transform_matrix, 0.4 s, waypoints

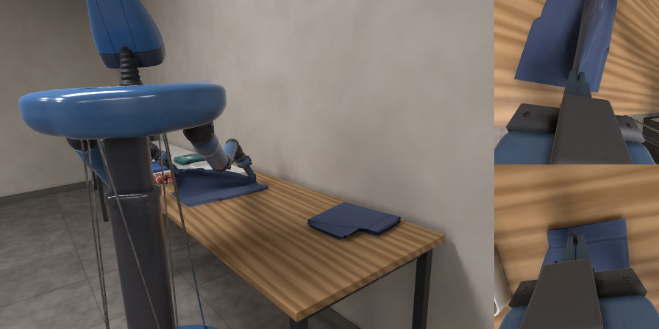R 721 -442 66, 14 -47 -87, -88 -47 11, 6. L 600 -29 151, 4 -68 -74, -83 -43 35, 4. Base. Camera -1240 -339 628, 97 -4 -24, -5 -100 -5
right matrix: 0.462 -0.876 0.139 0.721 -0.748 -0.468 -0.471 -0.442 0.477 0.114 -0.871 0.066; gripper: 0.006
left matrix: 0.559 -0.828 0.041 0.600 -0.594 -0.435 -0.677 -0.029 0.579 0.354 -0.735 0.151; gripper: 0.004
base: 0.000 0.000 0.000

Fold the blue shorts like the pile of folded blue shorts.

right matrix: 0.477 -0.871 0.117 0.727 -0.718 -0.463 -0.520 -0.441 0.507 0.164 -0.846 0.054; gripper: 0.007
left matrix: 0.605 -0.792 -0.080 0.626 -0.630 -0.415 -0.657 -0.015 0.488 0.447 -0.750 0.106; gripper: 0.000
